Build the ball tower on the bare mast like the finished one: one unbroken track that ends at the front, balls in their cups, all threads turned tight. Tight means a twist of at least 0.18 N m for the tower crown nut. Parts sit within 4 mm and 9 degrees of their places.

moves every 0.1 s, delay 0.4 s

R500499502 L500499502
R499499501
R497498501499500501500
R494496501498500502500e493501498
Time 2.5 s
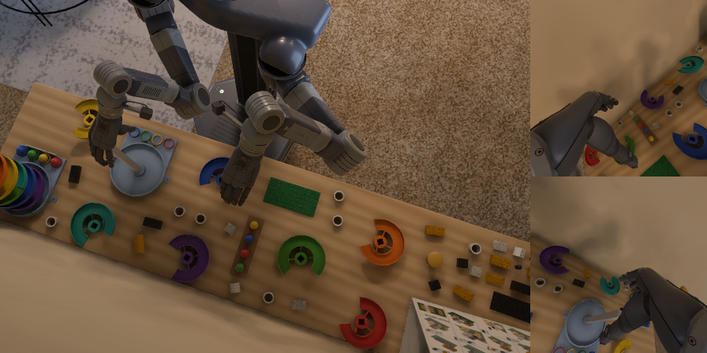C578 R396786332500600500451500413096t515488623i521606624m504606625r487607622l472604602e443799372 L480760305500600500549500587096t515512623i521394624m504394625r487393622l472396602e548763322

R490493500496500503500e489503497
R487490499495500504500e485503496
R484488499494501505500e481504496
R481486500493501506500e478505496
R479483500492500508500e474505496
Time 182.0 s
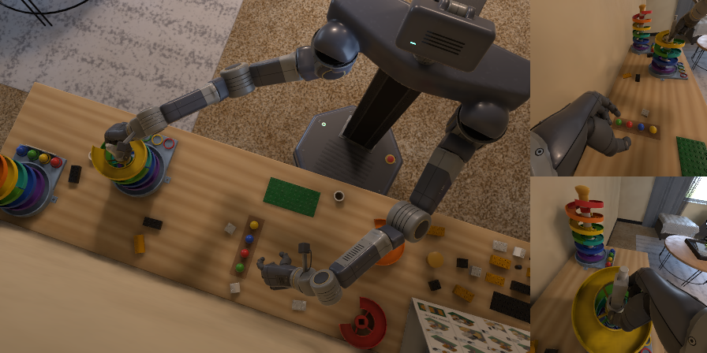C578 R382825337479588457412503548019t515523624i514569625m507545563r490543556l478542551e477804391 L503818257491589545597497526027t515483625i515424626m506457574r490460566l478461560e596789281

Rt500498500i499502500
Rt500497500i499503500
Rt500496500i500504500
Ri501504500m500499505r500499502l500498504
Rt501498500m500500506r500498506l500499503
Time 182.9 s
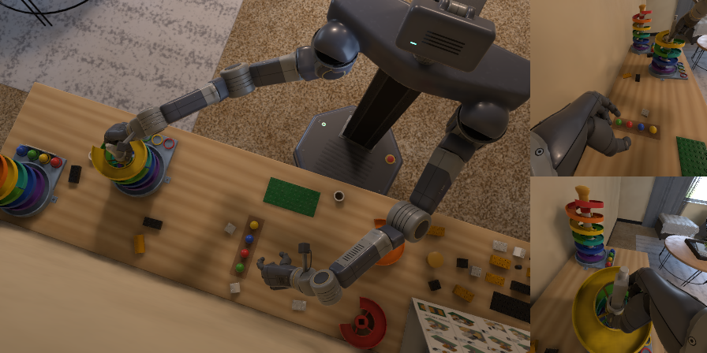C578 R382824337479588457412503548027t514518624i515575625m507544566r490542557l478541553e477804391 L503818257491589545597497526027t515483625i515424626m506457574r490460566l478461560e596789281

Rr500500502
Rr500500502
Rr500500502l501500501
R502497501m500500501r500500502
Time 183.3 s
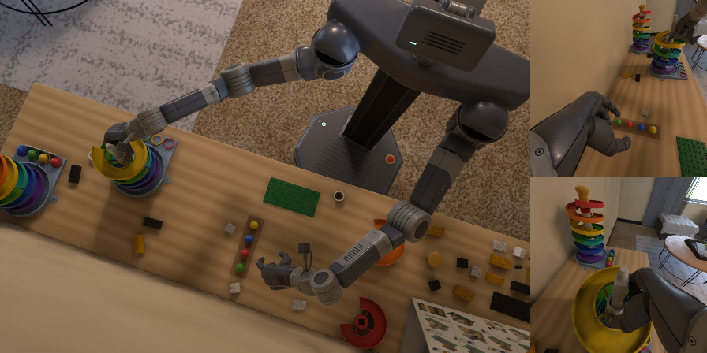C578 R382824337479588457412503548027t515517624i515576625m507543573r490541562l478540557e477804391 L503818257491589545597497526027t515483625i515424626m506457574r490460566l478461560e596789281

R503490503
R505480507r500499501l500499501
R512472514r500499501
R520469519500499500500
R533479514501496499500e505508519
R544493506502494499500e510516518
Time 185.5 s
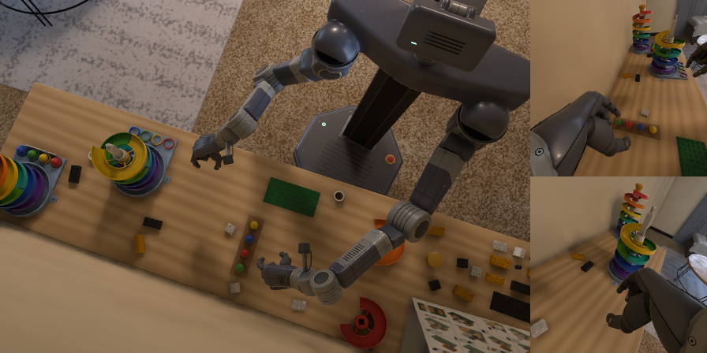C578 R453833328497594465400499508027t515517624i515576625m507543575r490540566l478539560e502833404 L503818257491589545597497526027t515483625i515424626m506457574r490460566l478461560e596789281

R547517487503491501500e523509497
R547518487503491501500e523509497
R547518487503491501500e522508497
R547517487502491501500e519506498
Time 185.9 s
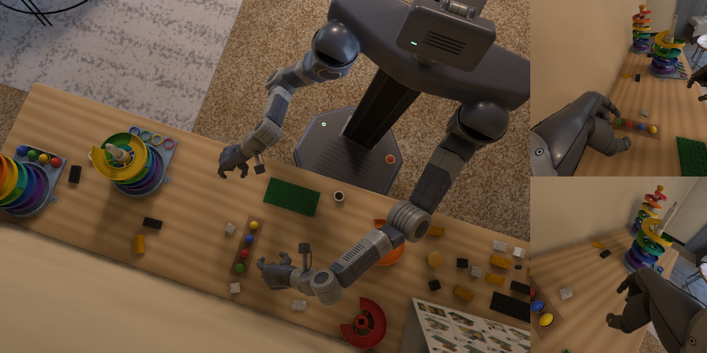C578 R471840323500595468400499495027t515517624i515576625m507543575r490540566l478539560e513839403 L503818257491589545597497526027t515483625i515424626m506457574r490460566l478461560e596789281

R547517487502491501500e516504498
R546518488503491501500e511503497
R545517488502491501500
R542516489502492501500
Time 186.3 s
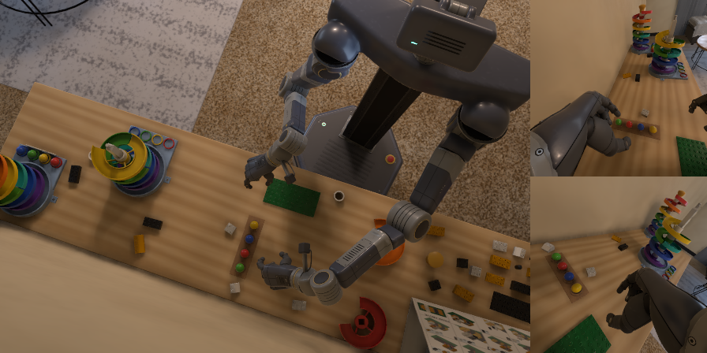C578 R495849316503596473402498480027t515517624i515576625m507543575r490540566l478539560e524843402 L503818257491589545597497526027t515483625i515424626m506457574r490460566l478461560e596789281

R534513491502493501500
R525509494501495500500
R513504498
R504501500500499500500
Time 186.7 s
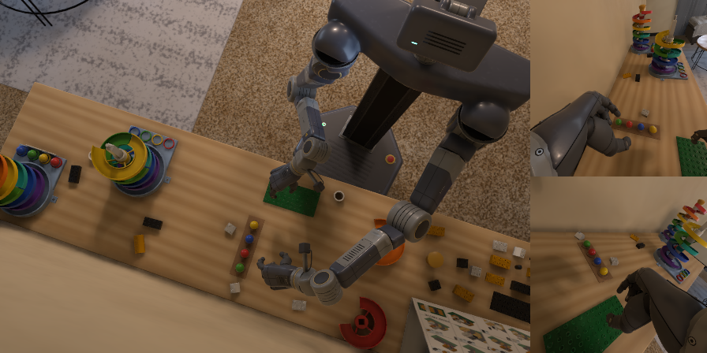C578 R515857311505597477406497467027t515517624i515576625m507543575r490540566l478539560e529844401 L503818257491589545597497526027t515483625i515424626m506457574r490460566l478461560e596789281

hold
hold
hold
hold
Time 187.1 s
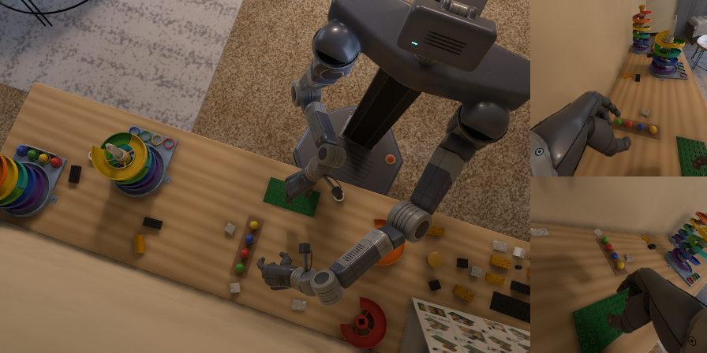C578 R526861307506598480409497460027t515517624i515576625m507543575r490540566l478539560e533845399 L503818256490589545597497526027t515483625i515424626m506457574r490460566l478461560e596789281

R500500502
R499501502
hold
hold
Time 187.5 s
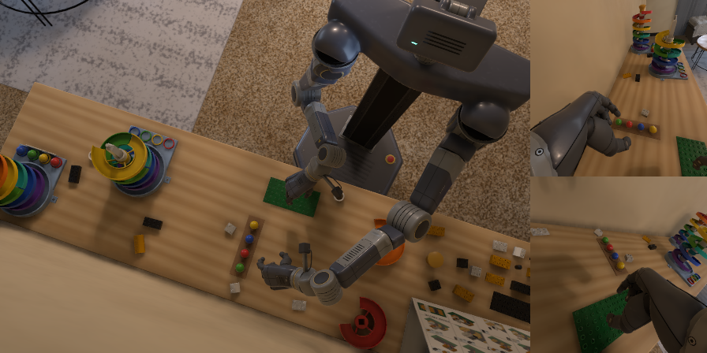C578 R526861307506598480409497459027t515517624i515576625m507543575r490540566l478539560e533845399 L503818257491589545597497526027t515483625i515424626m506457574r490460566l478461560e596789281

hold
B500502500
B498509500
B497520500
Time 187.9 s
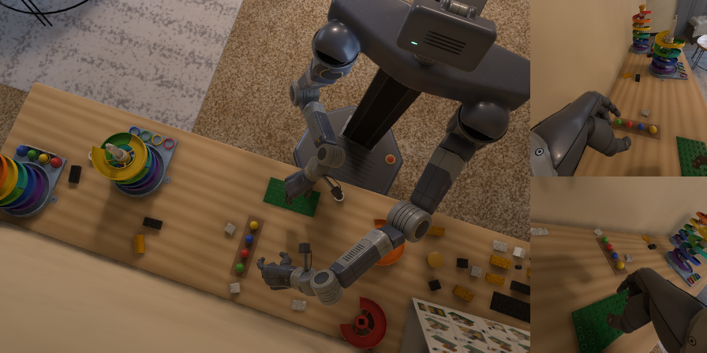C578 R525861308506598480409497459027t515517624i515576625m507543575r490540566l478539560e531845399 L503818257491589545597497526027t515483625i515424626m506457574r490460566l478461560e596789281

B495531500
B494540499
B492547499
B491554499
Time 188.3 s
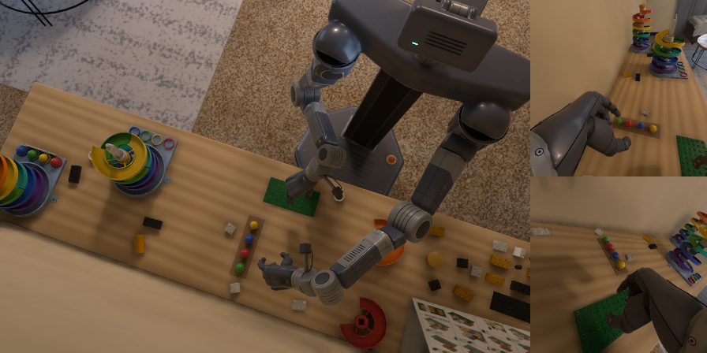C578 R527862307506598480409497459027t515517624i515576625m507543575r490540566l478539560e533845399 L504819256491589545597497526027t515483625i515424626m506457574r490460566l478461560e597789281

B490559500
R501499501 B490562499
B490564499
B489565499
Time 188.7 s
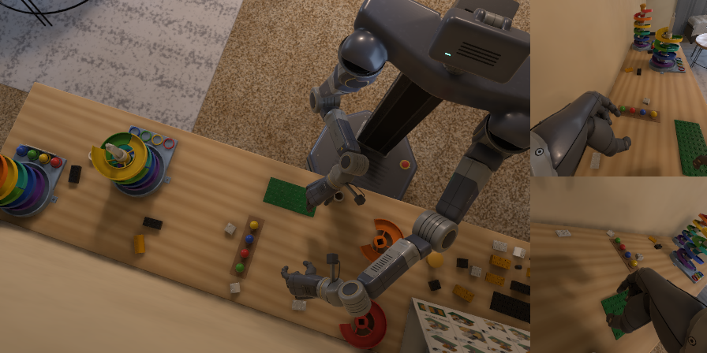C578 R543861301506598480409497459027t515517624i515576625m507543575r490540566l478539560e549845393 L520818250491589545597497526027t515483625i515424626m506457574r490460566l478461560e613789275

B489564500
B490560500
B492555499
B493549499
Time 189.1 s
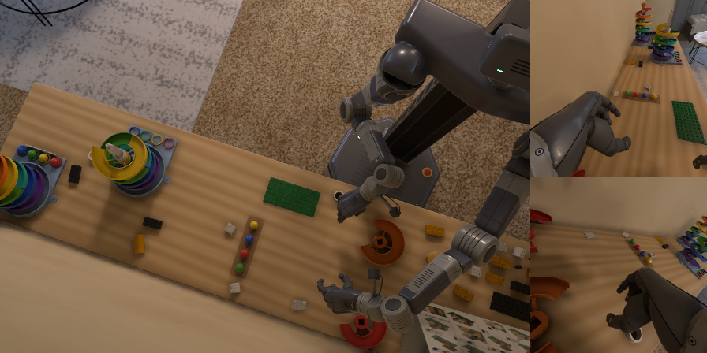C578 R572861291506598480409497460027t515517624i515576625m507543575r490540566l478539560e575845384 L549818240491589545597497525027t515483625i515424626m506457574r490460566l478461560e639789265

B493542499
B494533500
B496523500
B498513500
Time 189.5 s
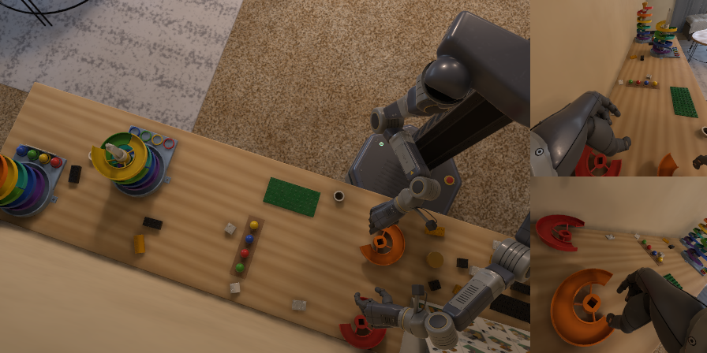C578 R595861282505598480408496460027t515517624i515576625m507543575r490540566l478539560e601845374 L572818232490589545597498525027t515483625i515424626m506457574r490460566l478461560e665789256

hold
hold
hold
hold
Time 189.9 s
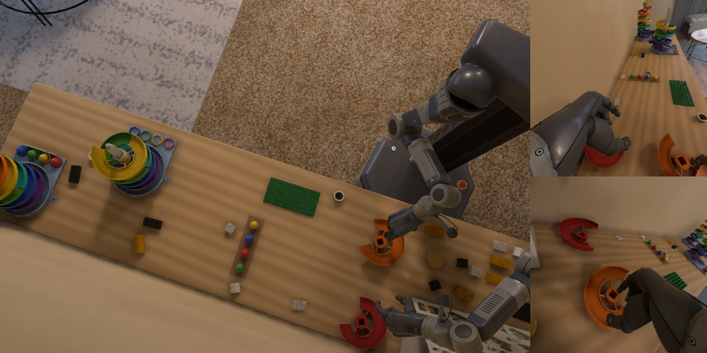C578 R610861277505598480408496460027t515517624i515576625m507543575r490540566l478539560e615845369 L587818226490589545597498525027t515483625i515424626m506457574r490460566l478461560e679789250

hold
hold
hold
hold
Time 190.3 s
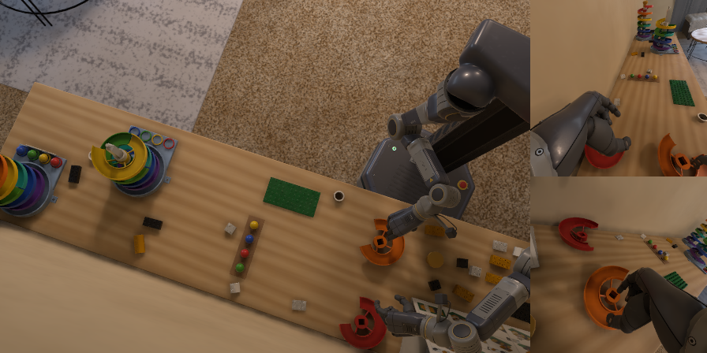C578 R609861277506598480408497460027t515517624i515576625m507543575r490540566l478539560e616845369 L586818226491589545597497525027t515483625i515424626m506457574r490460566l478461560e680789250

hold
hold
hold
hold
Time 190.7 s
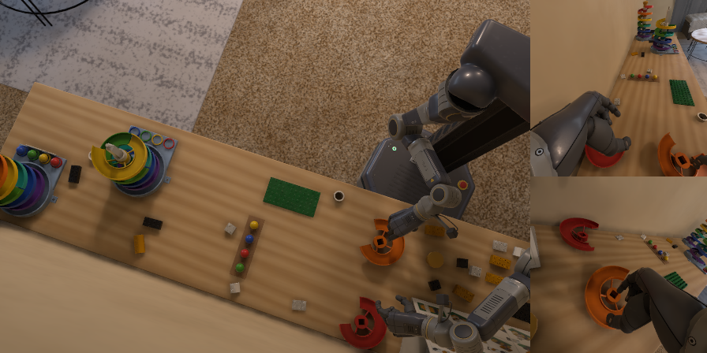C578 R610861277505598480408497460027t515517624i515576625m507543575r490540566l478539560e616845368 L587818226491589545597497525027t515483625i515424626m506457574r490460566l478461560e680789250

hold
R505514504t500499500i500502500
R508528507t500497500i500503500
R505530507
R504525505t500498500i500501500
R503519503
R502514501
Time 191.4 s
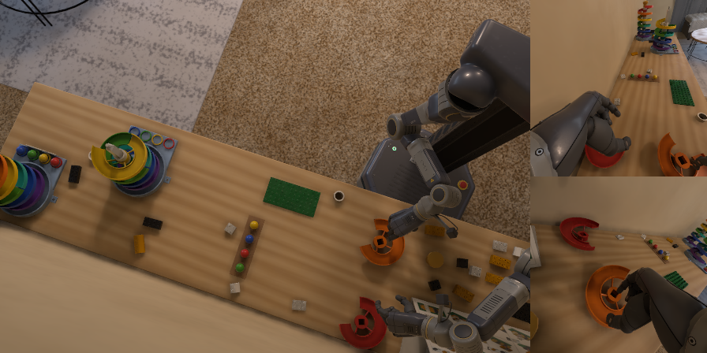C578 R611864277505598480408497460027t515517624i515576625m507543575r490540566l478539560e613844369 L587818226491589545597497525027t515483625i515424626m506457574r490460566l478461560e680789250

R501507501
hold
hold
hold
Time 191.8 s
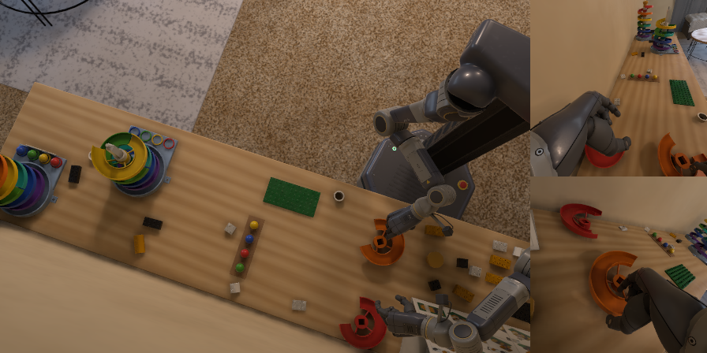C578 R613875279505598480408497460031t515515624i515579625m507543575r490540566l478539560e604841372 L587818226491589545597497525027t515483625i515424626m506457574r490460566l478461560e680789250

hold
hold
R501499499
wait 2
R501500501
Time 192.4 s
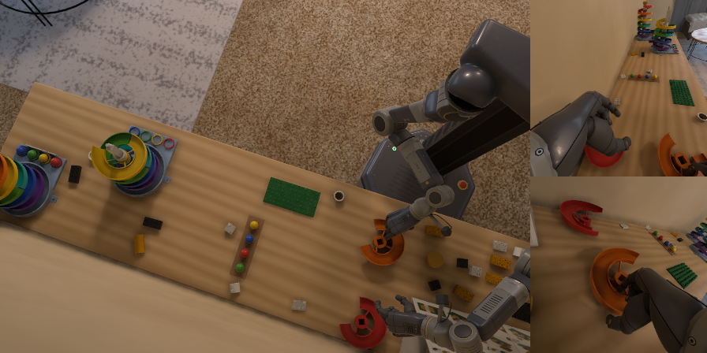C578 R613877279505598480408497460031t515515624i515579625m507543575r490540566l478539560e603841372 L587818226491589545597497525027t515483625i515424626m506457574r490460566l478461560e680789250

hold
Rt500505500i500496500
Rt500506500i500495500
Ri500495500
Rt500505500i500495500
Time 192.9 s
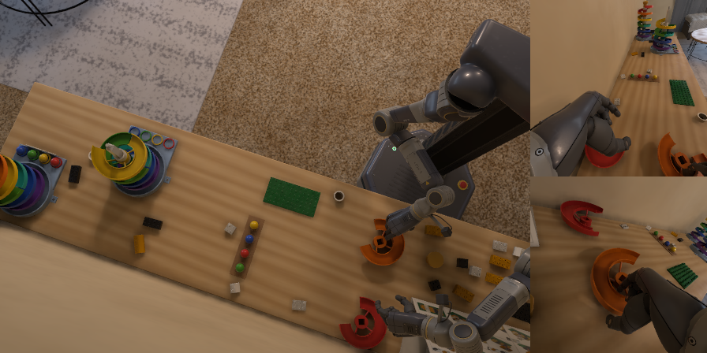C578 R613877279505598480408497460031t515515624i515579625m507543575r490540566l478539560e604841372 L587818226491589545597497525027t515483625i515424626m506457574r490460566l478461560e680789250

Rt500504500i500495500
Rt500504500i500495500
Rt500503499i500496499
Rt501511497i501489497m500500497r500500498l501501498
Rt501518495i502482495r500500497
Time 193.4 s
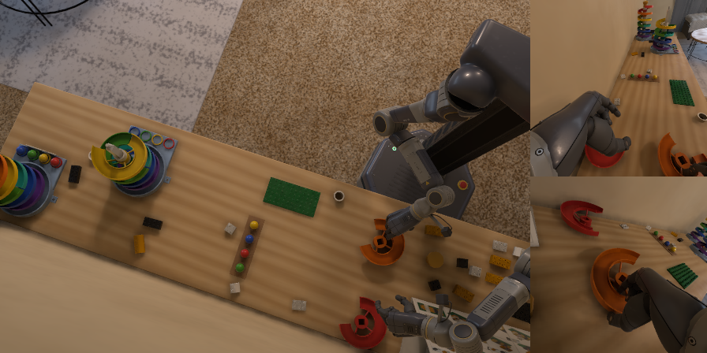C578 R613877279505598480408497460023t515521624i515573626m507543575r490540566l478539560e603841372 L587818226491589545597497525027t515483625i515424626m506457574r490460566l478461560e680789250

Rt502520495i503481495m500500497l501501497
R501498501i503481495m500500497r500500497l501500497
R501491500m500500497r500500497
R500483500500499500500m500500497l500500498
R495474501500498500500m500500497r500500497l500500498
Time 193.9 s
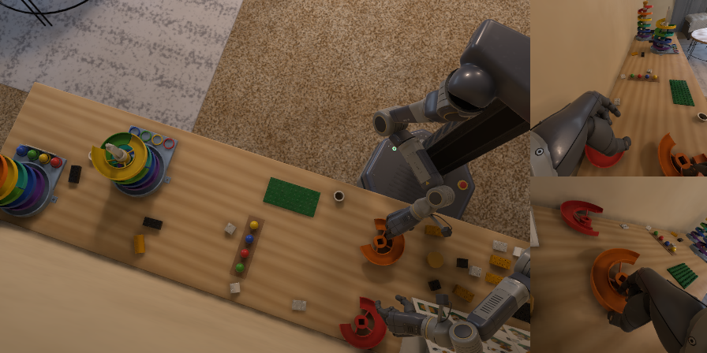C578 R613877279505598480408497460019t515522624i515571625m507543572r490540564l479539558e603841372 L587818226491589545597497525027t515483625i515424626m506457574r490460566l478461560e680789250

R487468501500496500500e503501501
R476466502500493500500i502481495m500500497r500501497l500501498e496498505
R466466504500491501500
R460468504500489501500m500500497r500501498l500501498
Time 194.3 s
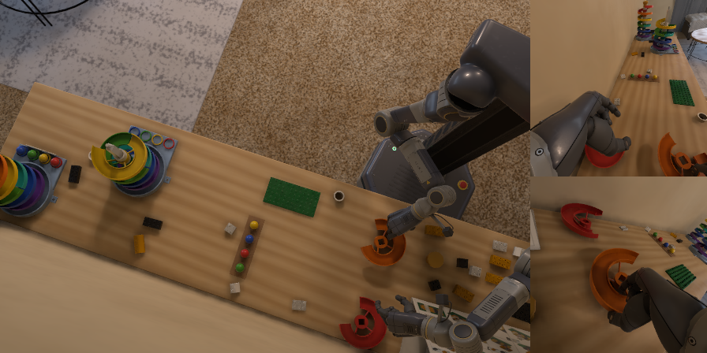C578 R613874279506598480409497459019t515523624i516570625m507543569r490540561l479539555e604842371 L587818226491589545597497525027t515483625i515424626m506457574r490460566l478461560e680789250

R458470504499489500500
R458470504499489500500
R458470504500488500500m500501499r500501499l500501499
R459471504500488500500e466477507
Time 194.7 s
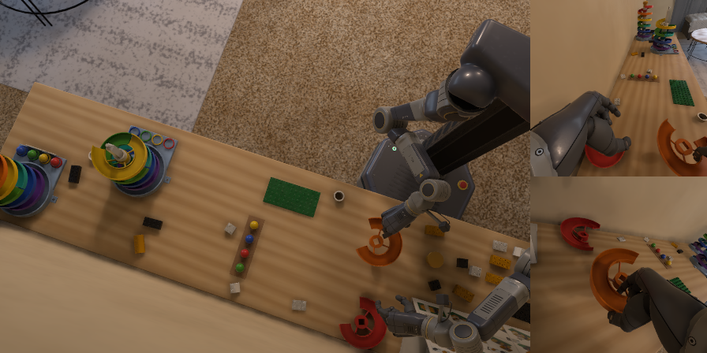C578 R605861279507598481412497452019t515523624i516570625m507543566r490540558l479540553e602840373 L587818226491589545597497525027t515483625i515424626m506457574r490460566l478461560e680789250

R459471504500489500500e466474508
R459470504499489500500m500501499r499502499e470474506
R459470503499488500500e473473505
R459471503500488500500e474472503
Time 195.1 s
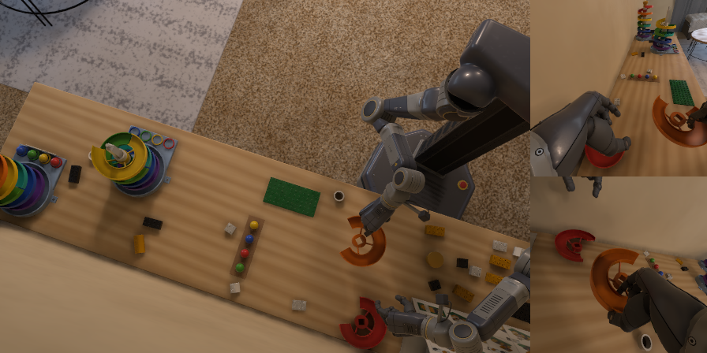C578 R583846281511598482423497436019t515523624i515570625m507544564r490541557l478541552e591834377 L587818226491589545597497525027t515483625i515424626m506457574r490460566l478461560e680789250

R460471503500489500500e476472501
R460471504499489500500
R459470504499488501500
R460470504500488501500
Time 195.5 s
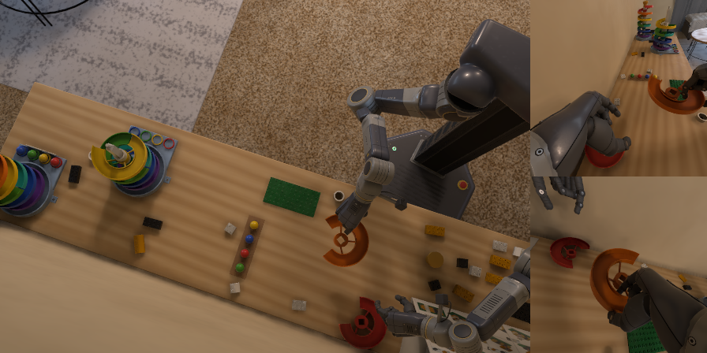C578 R564833283514598484436497423020t515523624i515570625m507545562r490543556l478542551e577822380 L587818226491589545597497525027t515483625i515424626m506457574r490460566l478461560e680789250

R460470503500489500500
R459471503500489500500
R459471503500488501500
R459470503499489501500
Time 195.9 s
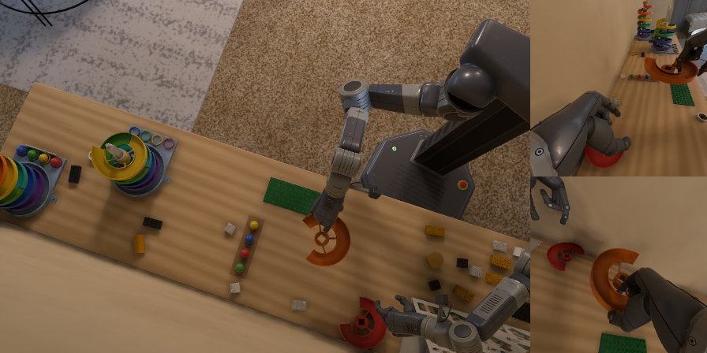C578 R545820285516598487450497413020t515523624i515570625m507545562r489543556l478542551e567810380 L587818226491589545597497525027t515483625i515424626m506457574r490460566l478461560e680789250

R460471503499489500500e486460476
R463473503500490500500
R466476503500491501500
R472480503500492501500
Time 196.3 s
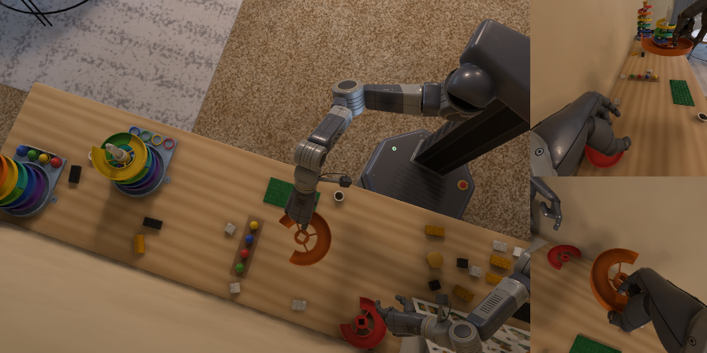C578 R527807286519598490467497406020t515523624i515570625m507545562r489543556l478542551e559796373 L587818226491589545597497525027t515483625i515424626m506457574r490460566l478461560e680789250

R479483502500494501500
R488489501500497501500
hold
R501500502500500500500
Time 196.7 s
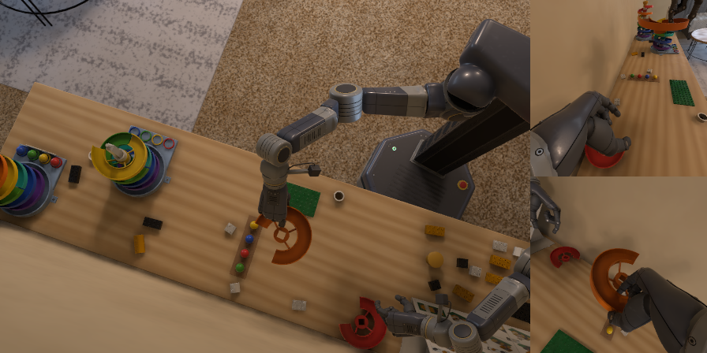C578 R509796287520598493483496402020t515523624i515570625m507545562r489543556l478542551e554779362 L586818226491589545597497525027t515483625i515424626m506457574r490460566l478461560e680789250

hold
hold
hold
hold
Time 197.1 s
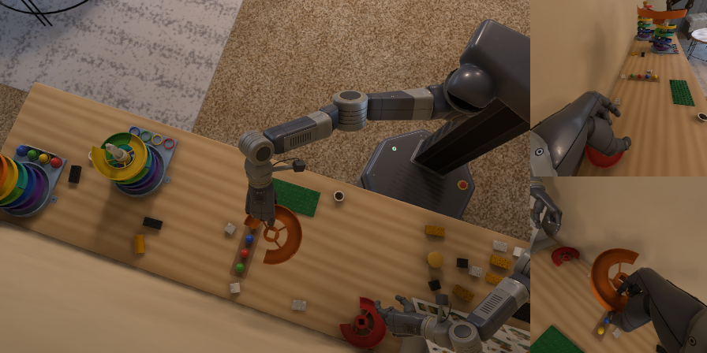C578 R503791287520598494489496401020t515523624i515570625m507545562r489543556l478542551e555768353 L587818226491589545597497525027t515483625i515424626m506457574r490460566l478461560e680789250

hold
R503498501
hold
R503499501
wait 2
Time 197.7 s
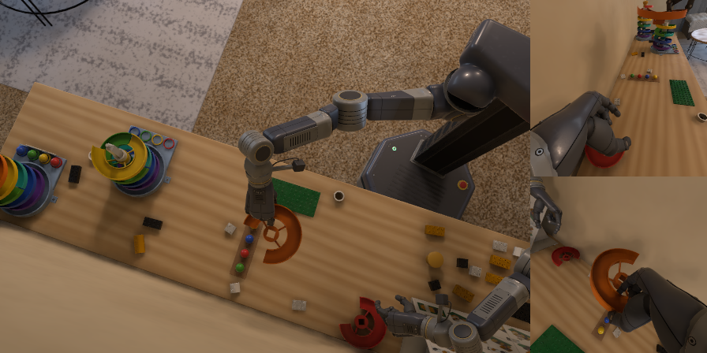C578 R503791287520598494489496401020t515523624i515570625m507545562r489543556l478542551e555769353 L587818226491589545597497525027t515483625i515424626m506457574r490460566l478461560e680789250

B500499500
B501496500
B502489500
B503482500
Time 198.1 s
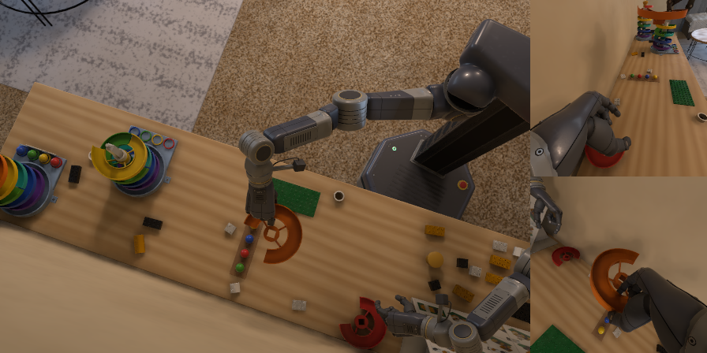C578 R503791287520598494489496401020t515523624i515570625m507545562r489543556l478542551e555769354 L587818226491589545597497525027t515483625i515424626m506457574r490460566l478461560e680789250

B504476500
B506470500
B507464499
B507459499
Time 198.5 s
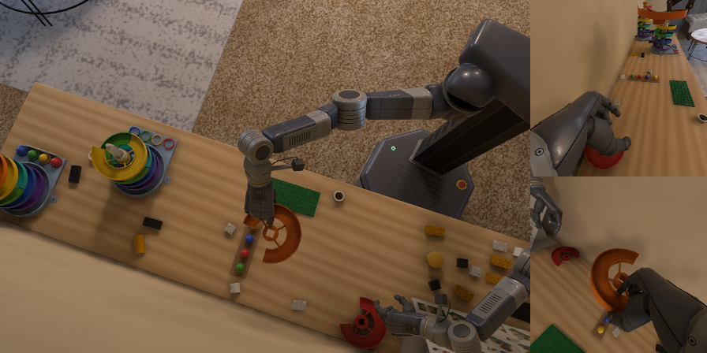C578 R502791288520598494489496401020t515523624i515570625m507545562r489543556l478542551e552769354 L585818227491589545597497525027t515483625i515424626m506457574r490460566l478461560e678789251

B508454500
B509450500
B510446500
B510443499
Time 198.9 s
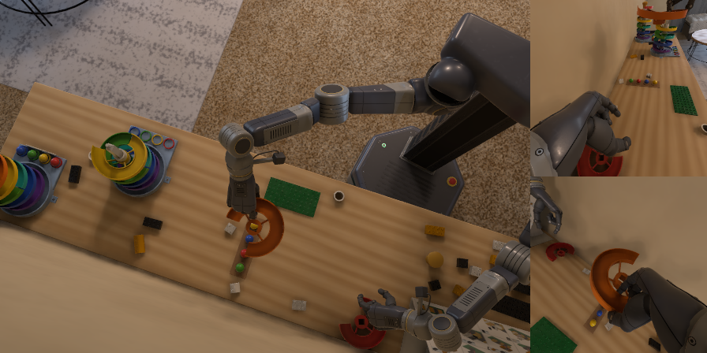C578 R489791292520598494488496401020t515523624i515570625m507545562r489543556l478542551e540769359 L572818231491589545597497525027t515483625i515424626m506457574r490460566l478461560e665789255

B511441499
B511440500
B511439500
B511438500
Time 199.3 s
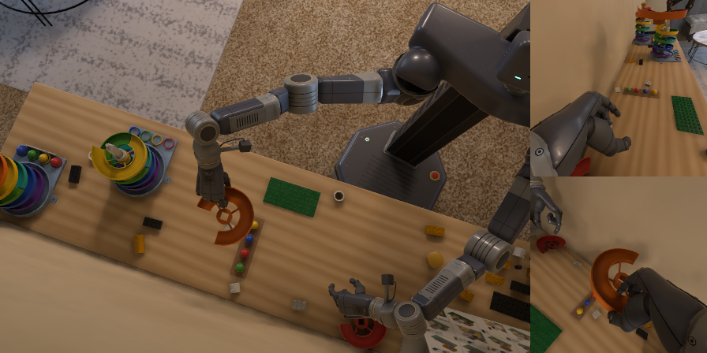C578 R468791300520598494488496401020t515523624i515570625m507545562r489543556l478542551e519769366 L551818239491589545597497525027t515483625i515424626m506457574r490460566l478461560e644789263

B511438499
B511440499
B511442499
B510445500
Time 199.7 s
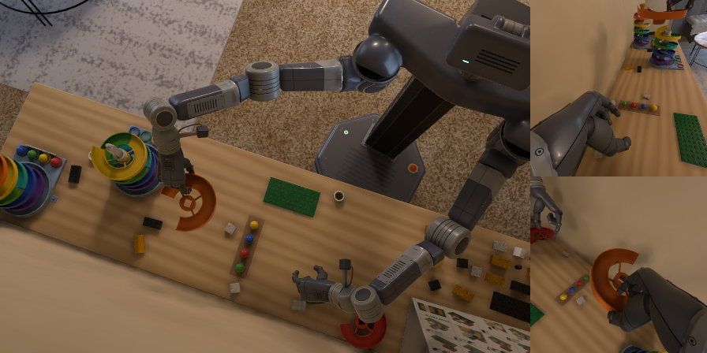C578 R441791309520598494488496401020t515523624i515570625m507545562r489543556l478542551e493769376 L525818248491589545597497525027t515483625i515424626m506457574r490460566l478461560e618789272

B509448500
B509452500
B508456500
B507462500
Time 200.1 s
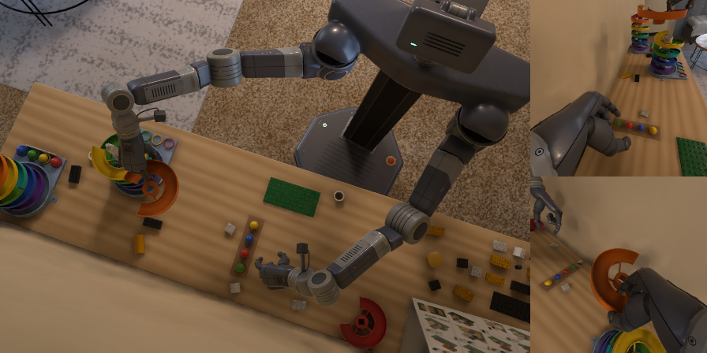C578 R415791319521598494488496401020t515523624i515570625m507545562r489543556l478542551e467769385 L498818258491589545597497525027t515483625i515424626m506457574r490460566l478461560e592789281

B506467499
B505473499
B503479500
B502486500
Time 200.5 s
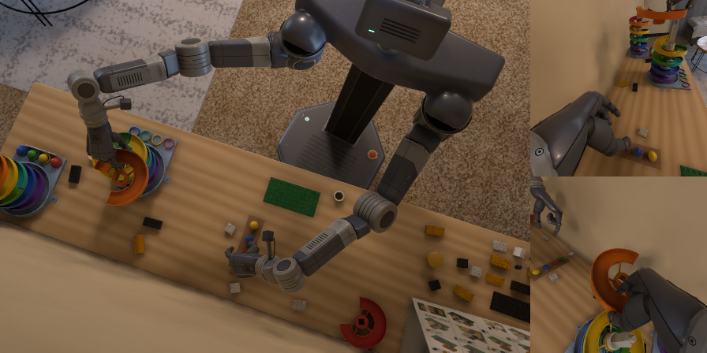C578 R397791326520598494488496401020t515523624i515570625m507545562r489543556l478542551e446769393 L480818264491589545597497525027t515483625i515424626m506457574r490460566l478461560e572789288

B501492500
hold
hold
hold
